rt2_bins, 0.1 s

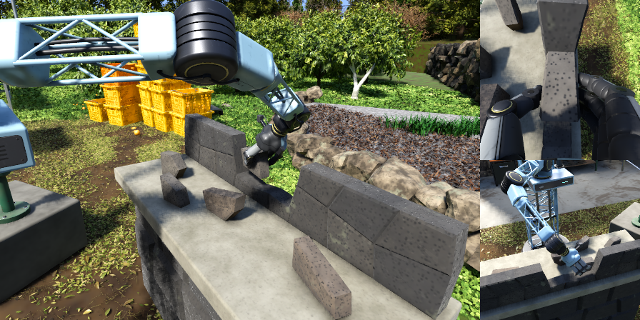R 876 -56 152, 8 60 -79, 99 -13 0, 52, tips 0 -39 176, 30 36 178, 0 37 178, -30 37 178. Camera 104 -784 568, 63 68 -37, 74 -67 3

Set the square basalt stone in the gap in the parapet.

0 128 131 123 129 129 128 193 128 128 128 128 128 128 128 128 128 128 128 128
